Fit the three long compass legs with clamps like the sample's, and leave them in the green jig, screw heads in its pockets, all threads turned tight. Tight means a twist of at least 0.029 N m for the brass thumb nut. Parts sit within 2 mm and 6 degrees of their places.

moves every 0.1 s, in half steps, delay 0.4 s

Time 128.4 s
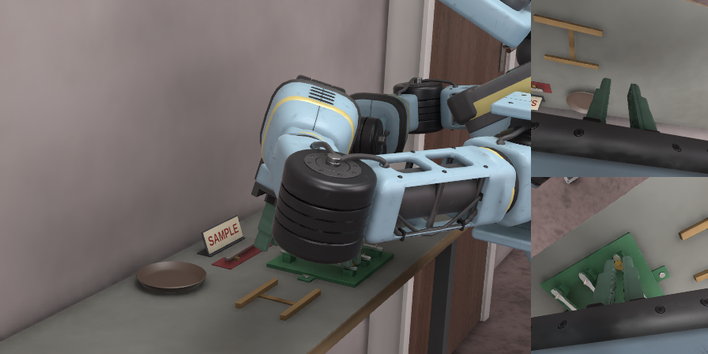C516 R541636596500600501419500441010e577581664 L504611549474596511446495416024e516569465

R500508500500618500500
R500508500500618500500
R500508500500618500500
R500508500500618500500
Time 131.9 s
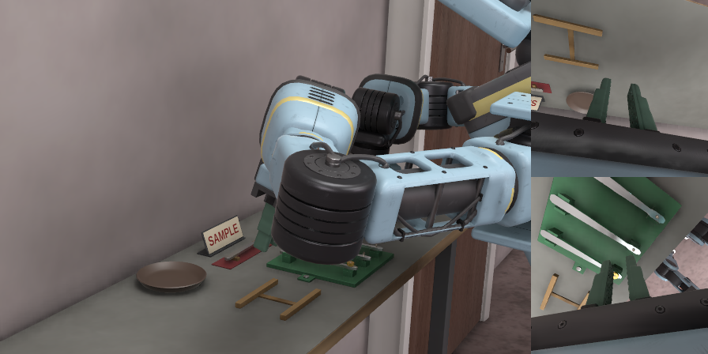C516 R544627609489599502594510531018e586582676 L504611549474596512446495416024e516569465

R523506596520428500500
R523506596518428494500
R521508594516428488500
R523508596514428482500
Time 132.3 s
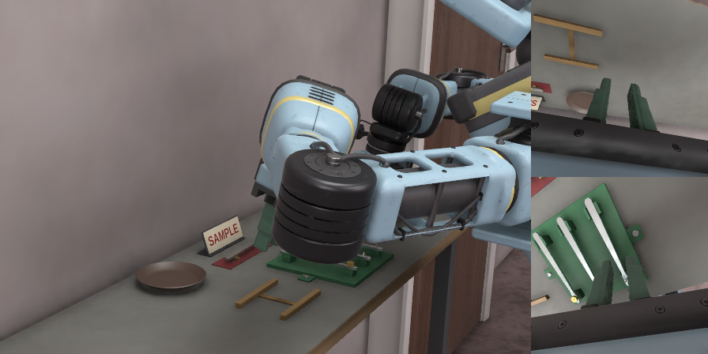C516 R549628630476597504563513577018e605579692 L504611549474596512446495416024e516569465

R523508596511426479500
R523510596507426477500
R522512591505428476500
R520514583501434479500
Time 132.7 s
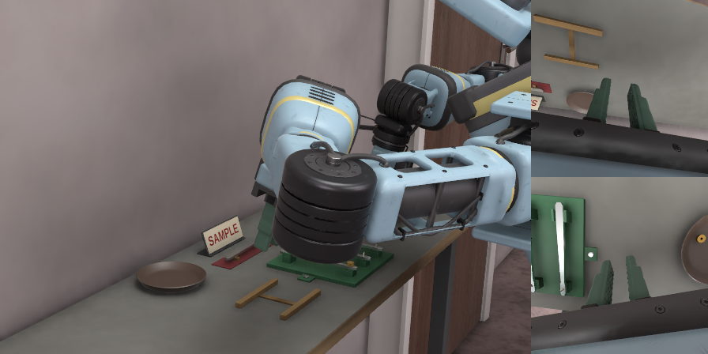C516 R554629650477597504515500599018e623577701 L504611549474596512446495416024e516569465

R515522559501452484500
R507530532500472493500
R502528513500488497500
R501520504
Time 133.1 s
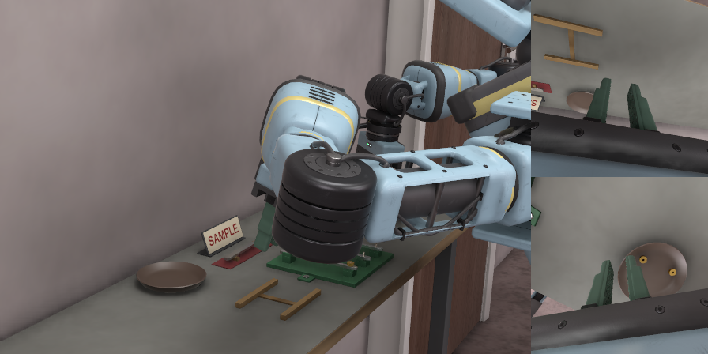C516 R559632671493600501461496592018e633576704 L504611549474596511446495416024e516569465

R500510500
hold
hold
R499506498
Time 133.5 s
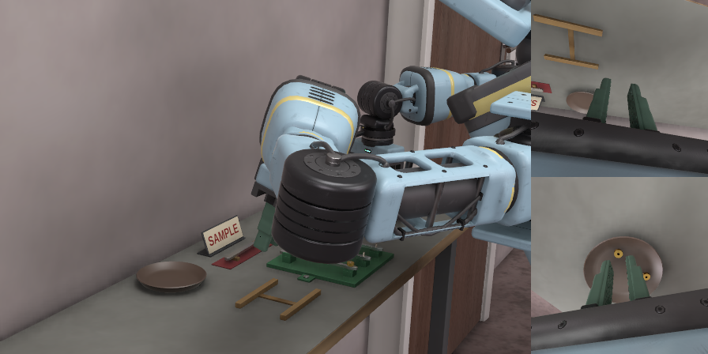C516 R561637680500600500440500580018e635577704 L504611549474596511446495416024e516569465

R498512497
R496516498
R497514500
R500512500
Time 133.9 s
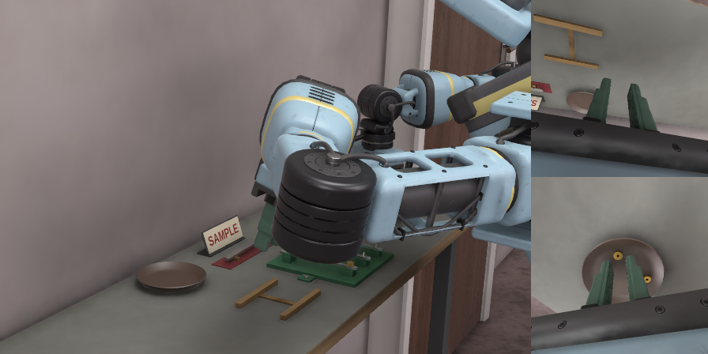C516 R561638680500600500440500580018e635578704 L504611549474596511446495416024e516569465

R500508500
hold
hold
R500502500500498500482
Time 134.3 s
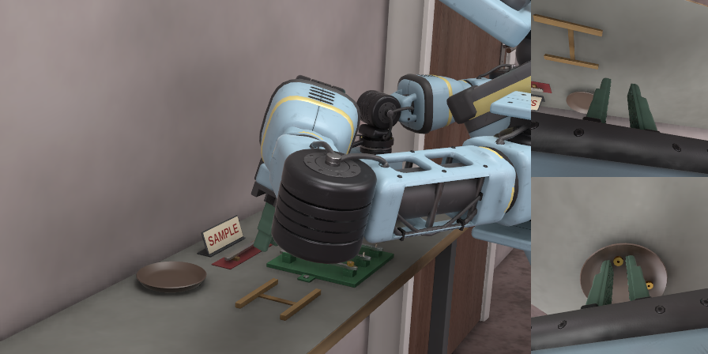C516 R561642679500600500440500580018e634579703 L504611549474596511446495416024e516569465

hold
hold
hold
hold
hold
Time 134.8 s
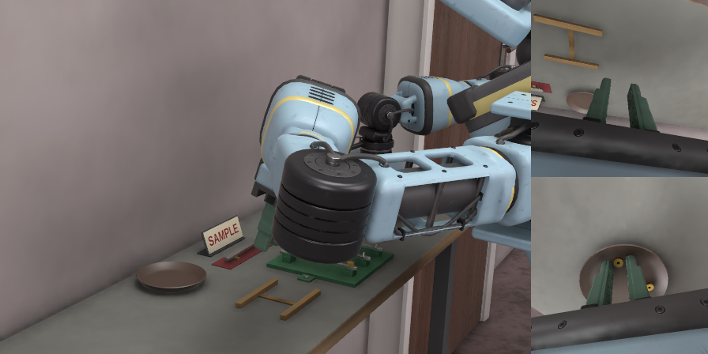C516 R561642679500600500440500580016e634580703 L504611549474596511446495416024e516569465

R500492500
R499480498e498484501
R499462498500498500500
R500452493501492502500
R495460474502466506500
R491474454506440511500
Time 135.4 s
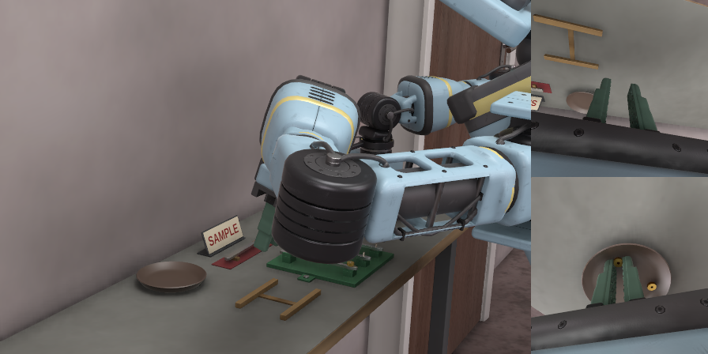C516 R561642679500600500439500579010e634579703 L504611549474596511446495416024e516569465

R489486446508426514500
R489492443509426516500
R489496443512426513500e486494498
R489496443514424512500
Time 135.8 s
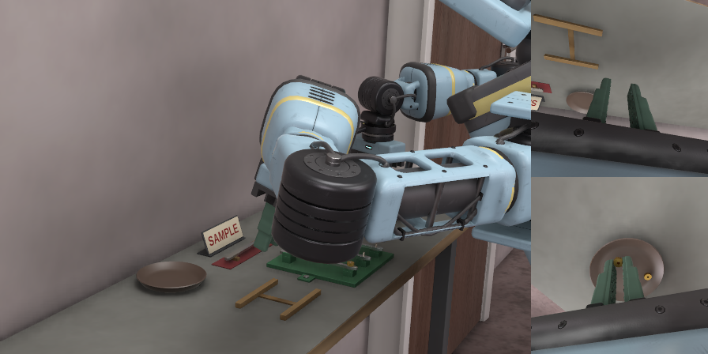C516 R560633677498600501431498572010e634575704 L504611549474596511446495416024e516569465

R489496443514424509500
R489496443516426508500
R489496443518426507500
R489496443519426505500e460488487
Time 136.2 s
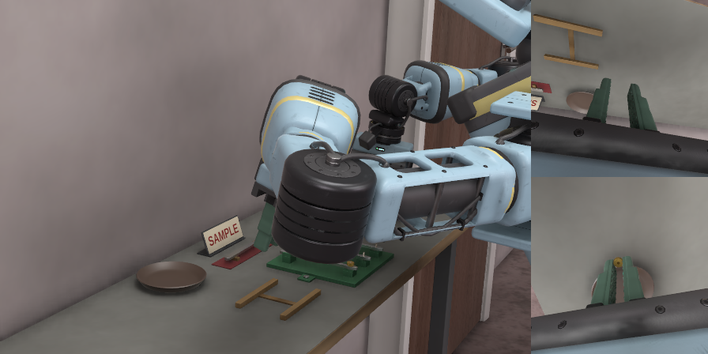C516 R558631665486599504404485524010e631575703 L504611549474596511446495416024e516569465

R489496443520428500500
R489496443520426497500
R489498443518426494500
R489498443517428492500
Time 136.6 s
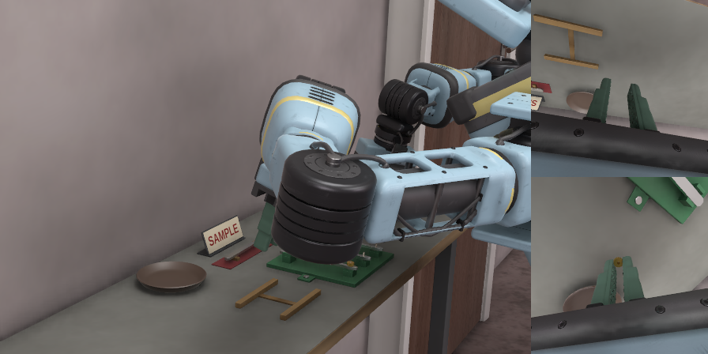C516 R556630652477597505408480467010e625575702 L504611549474596511446495416024e516569465

R489498443516426491500e443480468
R489498443514426489500
R488498441514426485500
R489498443512426483500
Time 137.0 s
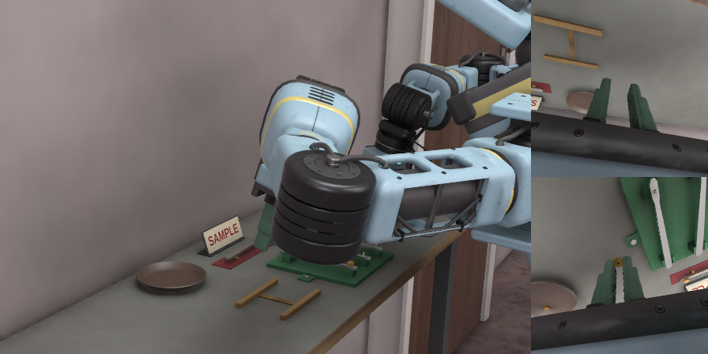C516 R553629640475597506440489421010e614572698 L504611549474596511446495416024e516569465

R489498443510424483500
R491498442504424482500
R491498442502424483500
R489502443502426483500
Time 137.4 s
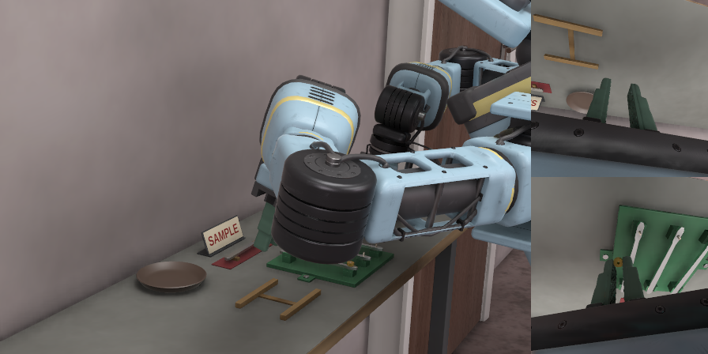C516 R551629627481598504491503400010e602568691 L504611549474596511446495416024e516569465

R491512452500436487500
R494522462500450490500e471510469
R497522480499472496500e484506482
R498516494499490498500 Le502492499
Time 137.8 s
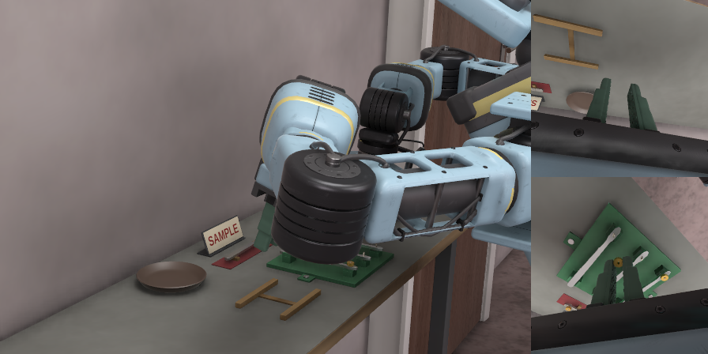C516 R549629615492600501547505412010e591567681 L504611549474596511446495416024e516569465

R498510501
hold
hold
R500498500
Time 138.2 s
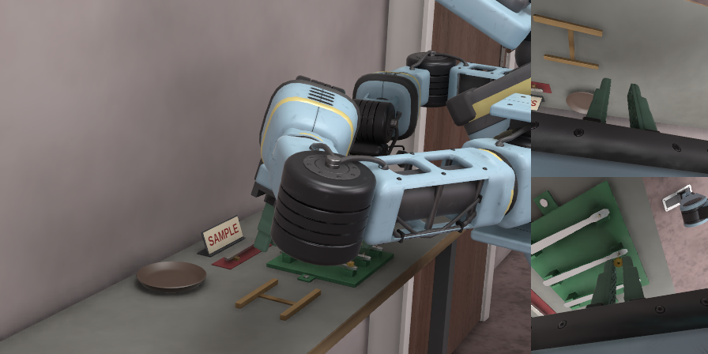C516 R547632607500600500575500434010e584569674 L504611549474596511446495416024e516569465

hold
hold
R501504502
R501508502
